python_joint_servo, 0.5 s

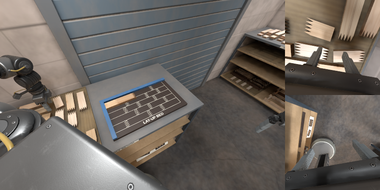R joints 119 42 -122 108 -72 17 153, 505 -330 231, 0 0 -100, 0 -100 0, 110. L joints 85 101 -104 83 -75 -1 37, 203 751 78, -9 6 -99, 58 82 -1, 58. Torso joints 805. Base. Head 29 49. Camera 119 38 648, 58 32 -75, 48 -88 0
right.servo_j([2.083, 0.730, -2.136, 1.884, -1.259, 0.293, 2.664])
right.gripper.move(0.110)
left.servo_j([1.486, 1.758, -1.819, 1.448, -1.311, -0.024, 0.649])
left.gripper.move(0.058)
torso.move(0.805)
base.move(0.000, 0.000, 0.000)
head.move(0.502, 0.847)

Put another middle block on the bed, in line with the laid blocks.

right.servo_j([2.083, 0.729, -2.136, 1.881, -1.259, 0.295, 2.662])
left.servo_j([1.361, 1.755, -1.843, 1.026, -1.209, 0.146, 0.257])
